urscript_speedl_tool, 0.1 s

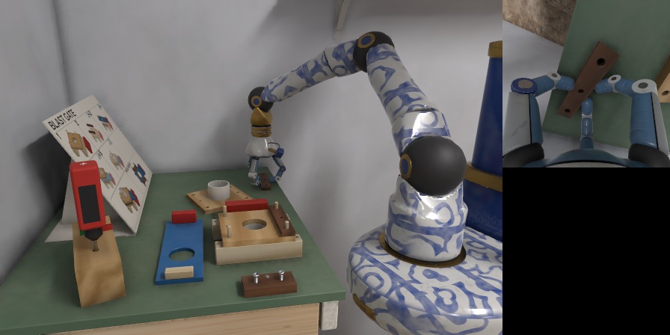R 27 408 1090, 0 100 -1, -100 0 -5, 31, tips 0 -27 133, 18 12 132, -18 12 132. Base. Camera 1248, 0 31 95, 100 1 0

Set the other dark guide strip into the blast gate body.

speedl(in_tool([0.000, -0.001, -0.048, 0.00, 0.00, 0.00]), a=5)
rq_move(227)
set_thumb([0.000, 0.000, 0.000])
set_index([0.000, 0.000, 0.000])
set_middle([0.000, 0.000, 0.000])
set_base([0.000, 0.000, 0.00])
